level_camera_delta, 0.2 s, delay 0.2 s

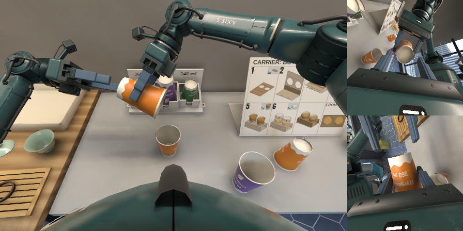R -87 275 308, -51 67 -54, 6 66 75, 62. L -158 254 330, 98 15 -12, 4 -78 -62, 68. Base. Head 0 49. Camera 553, 0 75 66, 100 0 0

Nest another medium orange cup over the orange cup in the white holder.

R500500500500500500499 L530510490500498501494 B500500500 E500500
